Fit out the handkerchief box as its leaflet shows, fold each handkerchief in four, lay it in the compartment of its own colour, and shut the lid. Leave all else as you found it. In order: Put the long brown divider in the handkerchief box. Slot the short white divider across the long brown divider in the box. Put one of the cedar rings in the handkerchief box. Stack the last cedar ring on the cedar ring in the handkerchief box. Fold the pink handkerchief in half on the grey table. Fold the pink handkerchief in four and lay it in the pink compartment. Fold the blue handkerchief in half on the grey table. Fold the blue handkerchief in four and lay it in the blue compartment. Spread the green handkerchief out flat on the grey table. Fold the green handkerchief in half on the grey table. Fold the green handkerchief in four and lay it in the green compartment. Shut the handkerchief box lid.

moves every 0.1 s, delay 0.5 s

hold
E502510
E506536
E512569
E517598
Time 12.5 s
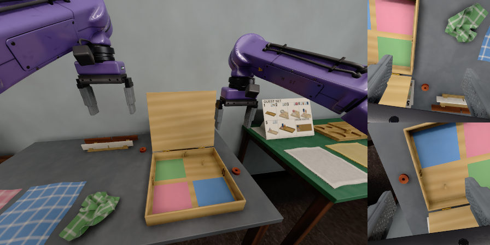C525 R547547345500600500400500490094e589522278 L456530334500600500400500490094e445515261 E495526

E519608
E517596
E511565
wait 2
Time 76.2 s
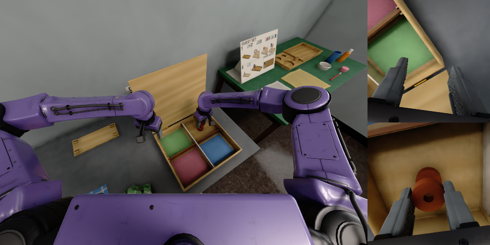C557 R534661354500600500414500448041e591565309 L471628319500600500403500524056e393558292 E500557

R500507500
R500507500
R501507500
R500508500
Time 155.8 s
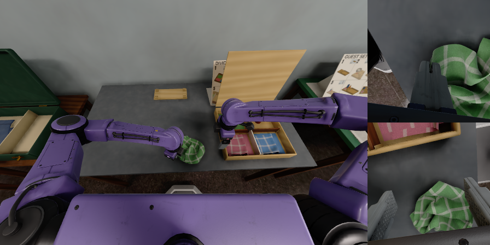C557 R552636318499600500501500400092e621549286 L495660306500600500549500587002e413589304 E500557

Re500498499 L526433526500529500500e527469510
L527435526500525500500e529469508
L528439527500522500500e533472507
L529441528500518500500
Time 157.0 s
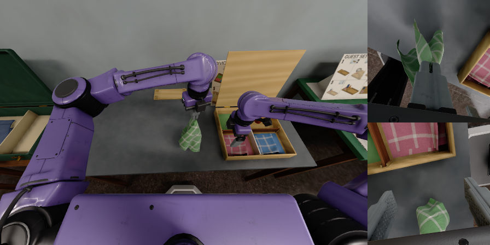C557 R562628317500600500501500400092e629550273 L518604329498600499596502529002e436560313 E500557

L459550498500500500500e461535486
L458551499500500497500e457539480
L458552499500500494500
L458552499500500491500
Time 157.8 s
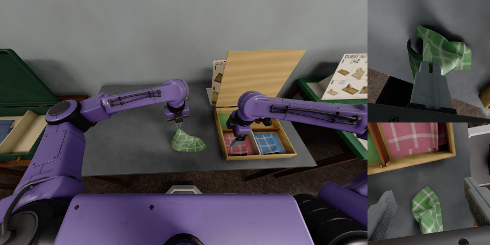C557 R562628317500600500501500400092e629550273 L498628331501600500596499526002e419577309 E500557

R457529510 L461543500500500491500e467516460
R449535512 L462540500500500491500e472511463
R447536512 L462539500500500491500
R453532510 L463538500500500491500
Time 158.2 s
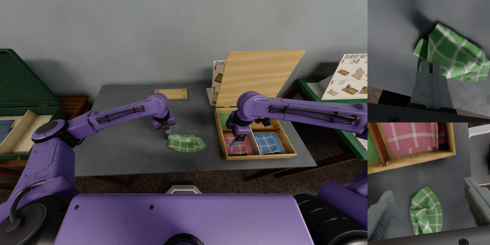C557 R561629318500600500501500400092e629550274 L485644331512599500596489526002e404589298 E500557

R462525508e464510532 L464536499501500491500
R476515504 L468532499501500492500
R488508502 L473526499501500493500
L483517500
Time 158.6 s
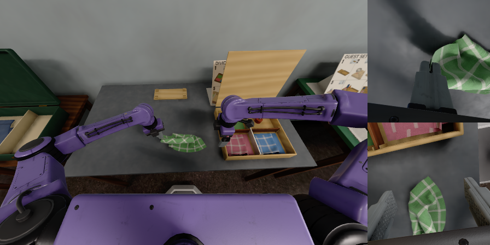C557 R549637321501600499501499400092e620548286 L473658331521598499594479526002e393595286 E500557

L491509500
hold
hold
hold
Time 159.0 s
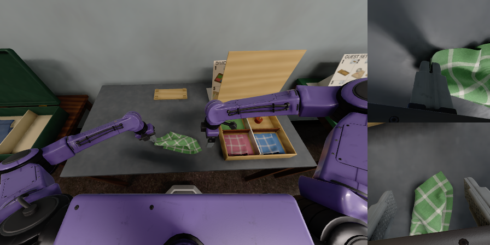C557 R537645323500600499501499400092e607550298 L462669331531595500592471526002e387596276 E500557

hold
hold
hold
L501499501
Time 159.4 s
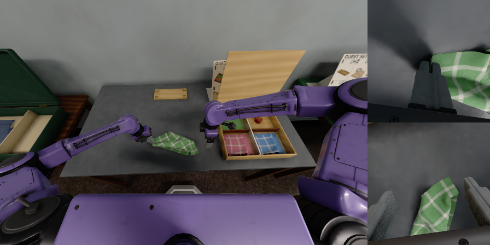C557 R537645324500600500501500400092e606551299 L459672331533594500591468526002e385596273 E500557

L505495508
L510490517
L516485528e516507521
L520482537e522508528
L525484543e527509532
L527488545e532508535
L528495545e535509534
L527501544e538509532
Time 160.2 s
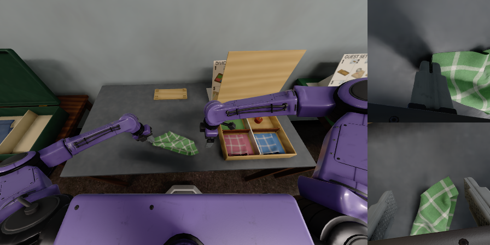C557 R537645324500600500501500400092e606551299 L460671333533594500591468526002e386596275 E500557

L527508542e540510530
L526513540e542509528
L524515535e540508524
L520514530501500500510e536506519
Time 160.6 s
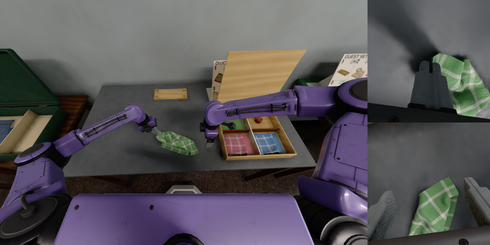C557 R537645323500600500501500400092e606551299 L467667345533594500591468526002e393599284 E500557

L513510520501500500509e524504512
L505505512501500500510
L500502505
L496500502
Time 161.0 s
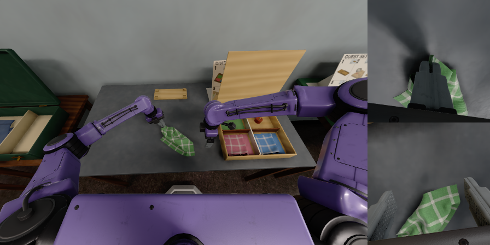C557 R537645323500600500501500400092e606551299 L475668358533594499591468526002e406602293 E500557

L492498503
L487493504
L486483505
L489472502500499500500
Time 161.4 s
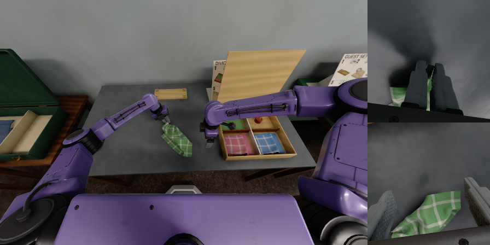C557 R536645323500600500501500400092e606551299 L480672366533594499591468526015e415603298 E500557

L492466496499495501503e484487497
L493465488498489502509e479487494
R500500500 L493471476496479505500e473487488
L491476465494470507507e469485485
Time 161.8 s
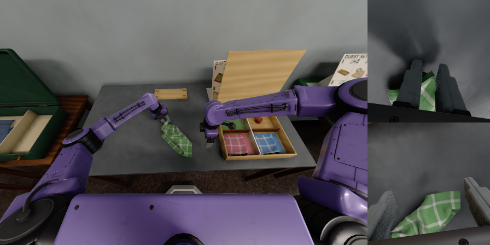C557 R537645323500600500501500400092e606551299 L479671367533594500591468526022e414603298 E500557

L490482456493462508500e468484483
L489484451492458509507e470483483
L489486448492457509500e473482484
L488485447492456510507e478482487
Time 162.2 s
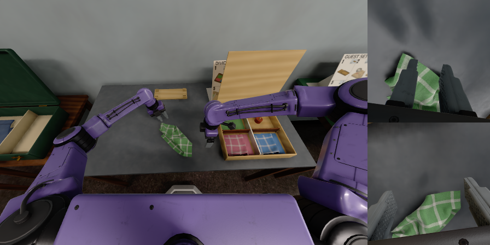C557 R537645323500600500501500400092e606551299 L475662366533595501590469530031e410599298 E500557

L488486447491456510500e480482488
L488485448491457509505e484483490
L489486450492459509500e486482492
L490487453493462508503e489485493
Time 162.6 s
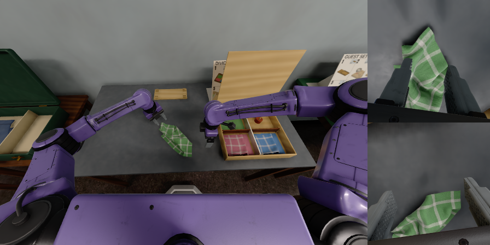C557 R537645324500600500501500400092e606551299 L472655355524597505576478561045e400594293 E500557

L492490461494469507500
L494492470495476506500
L496496481496485504500
hold
